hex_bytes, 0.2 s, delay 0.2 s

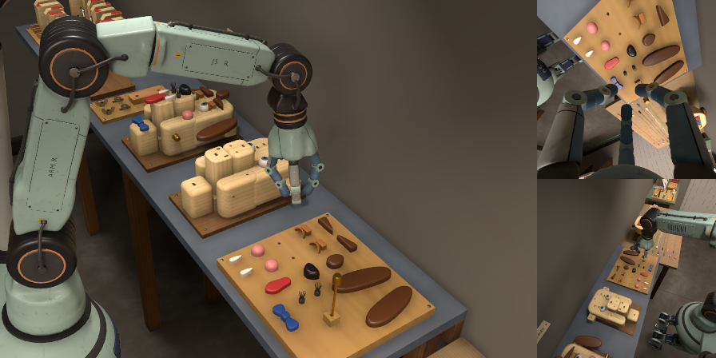R 66 727 944, 11 99 -10, 85 -14 -50, 30, tips 0 -23 147, 20 11 146, -20 12 147. Base. Camera 957, 1 59 80, 100 -2 0

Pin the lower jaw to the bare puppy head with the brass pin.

7629BE8E07C17D09E1C8D800800800800800800800800800800800800
